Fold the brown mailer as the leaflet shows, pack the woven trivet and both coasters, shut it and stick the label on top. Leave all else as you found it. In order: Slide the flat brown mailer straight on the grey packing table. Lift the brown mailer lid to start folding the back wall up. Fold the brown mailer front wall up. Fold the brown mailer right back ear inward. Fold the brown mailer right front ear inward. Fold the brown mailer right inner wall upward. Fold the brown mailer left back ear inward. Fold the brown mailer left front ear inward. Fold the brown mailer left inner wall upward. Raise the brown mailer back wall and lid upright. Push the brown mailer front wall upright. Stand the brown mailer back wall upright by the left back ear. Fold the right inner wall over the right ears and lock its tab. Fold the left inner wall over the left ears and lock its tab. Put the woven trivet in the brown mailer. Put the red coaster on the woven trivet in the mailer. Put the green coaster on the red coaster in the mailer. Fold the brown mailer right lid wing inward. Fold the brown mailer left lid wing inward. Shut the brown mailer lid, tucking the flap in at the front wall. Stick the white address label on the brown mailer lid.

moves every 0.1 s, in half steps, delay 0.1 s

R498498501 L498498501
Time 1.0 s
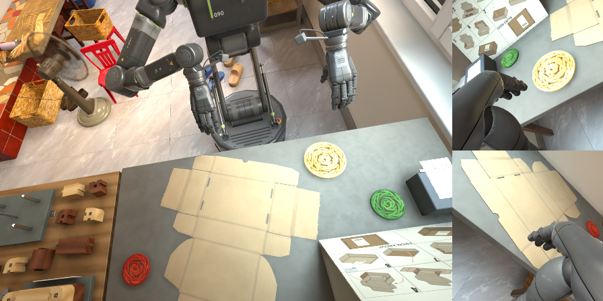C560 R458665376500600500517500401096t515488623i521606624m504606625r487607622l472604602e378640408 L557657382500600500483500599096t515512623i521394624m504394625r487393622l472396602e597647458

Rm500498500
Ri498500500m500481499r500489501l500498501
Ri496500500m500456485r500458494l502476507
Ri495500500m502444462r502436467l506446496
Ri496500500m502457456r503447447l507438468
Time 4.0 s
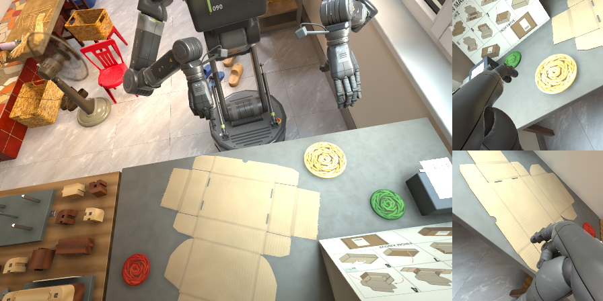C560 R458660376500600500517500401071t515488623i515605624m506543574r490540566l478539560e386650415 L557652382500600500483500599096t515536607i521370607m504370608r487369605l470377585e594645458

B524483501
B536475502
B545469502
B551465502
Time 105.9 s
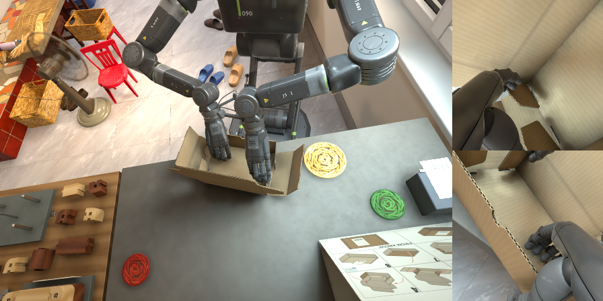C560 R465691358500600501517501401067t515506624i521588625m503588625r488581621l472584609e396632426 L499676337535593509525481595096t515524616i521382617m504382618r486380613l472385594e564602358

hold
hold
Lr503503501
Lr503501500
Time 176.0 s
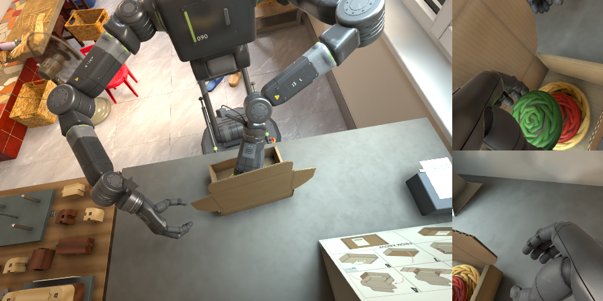C560 R439664290565569531523521405048t515515624i521578625m504579625r487579622l473581609e361614364 L483669322501600500535499594090t515505624i521401626m504401625r487406622l473405607e558592378

hold
hold
hold
hold
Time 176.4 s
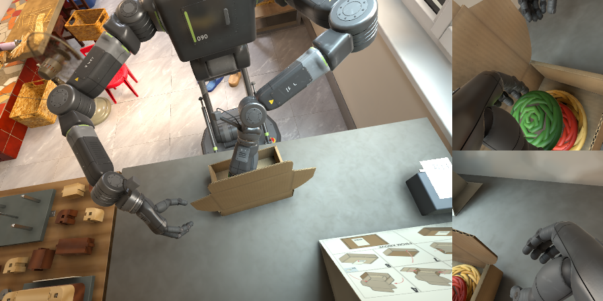C560 R439664290565569531523521405048t515515624i521578625m504579625r487579622l473581609e361614364 L481669321500600500537500593090t515505624i521401626m504401625r487406622l473405607e557592378

hold
hold
L504498502
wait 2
Lt501485502
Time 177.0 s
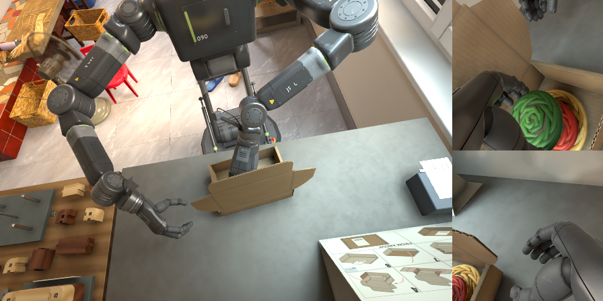C560 R439664290565569531523521405048t515515624i521578625m504579625r487579622l473581609e361614364 L482669321500600500537500593090t515505624i521401626m504401625r487406622l473405607e557592378

hold
hold
L502510503
L502526503
L502546503e493526495
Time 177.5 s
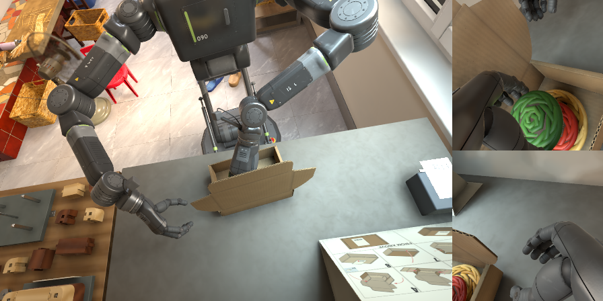C560 R439664290565569531523521405048t515515624i521578625m504579625r487579622l473581609e361614364 L482671321500600500537500593090t516505624i521401626m504401625r487406622l473405607e557594378

L504554502
L504550502
L502538503
L501528502
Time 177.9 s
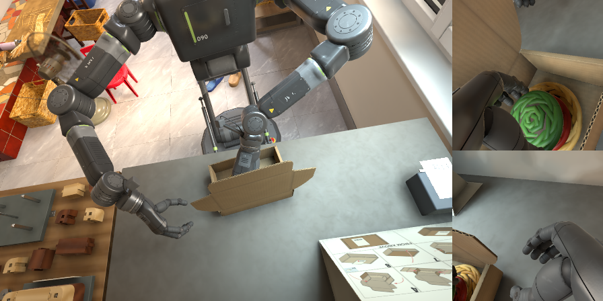C560 R439664290565569531523521405048t515515624i521578625m504579625r487579622l473581609e361614364 L482681321500600500537500593090t516505624i521401626m504401625r487406622l473405607e556600377

L501522502t500488502i499507501m500504500
L501514502t500496501i500502501m500501500
Lt500501500i500499500m500499500r500499500
L502500503t500501500i500498500m500498500r500498500l500499499
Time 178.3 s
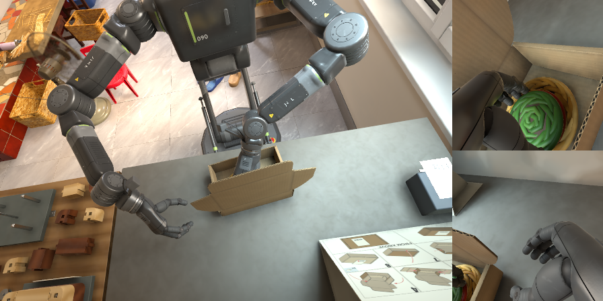C560 R439664290565569531523521405048t515515624i521578625m504579625r487579622l473581609e361614364 L482685321500600500537500593091t516507624i521400626m504401625r487406622l473405607e555603377

Lt500501500i500498500m500498500r500497500l500498499
Lt500501500i500498500m500497500r500497500l500497499
Lt500505499i500496499m500494500r500493500l500494497
Lt500506498i500495498m500494499r500490499l500492496
